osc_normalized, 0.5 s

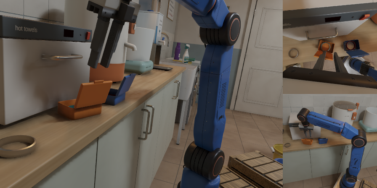R 829 35 146, 13 -24 -96, -88 -48 0, 34. Camera 1016 609 211, -48 -85 -22, -88 46 11

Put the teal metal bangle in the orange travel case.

[-0.025, 0.043, 0.187, 0.008, -0.003, 0.002, 0.30]
